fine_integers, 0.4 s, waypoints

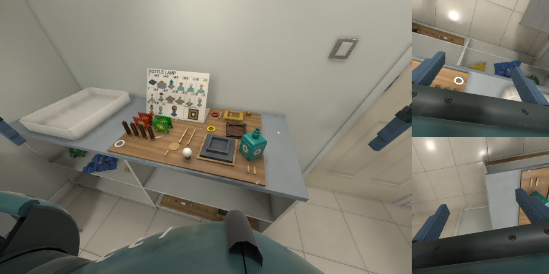R 378 -361 345, 0 1 -100, 0 100 1, 110. L 279 633 290, 0 0 -100, 0 100 0, 110. Base. Head 11 42. Camera 110 15 550, 72 14 -67, 19 -98 0
37783,-36098,34465,-21,31394,103,11000,27929,63252,29044,17,31393,36,11000,0,0,0,1909,7415

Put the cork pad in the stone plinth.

37870,-36014,34449,3,31413,11,11000,28006,63311,28970,14,31403,26,11000,5231,1359,1359,1910,7416
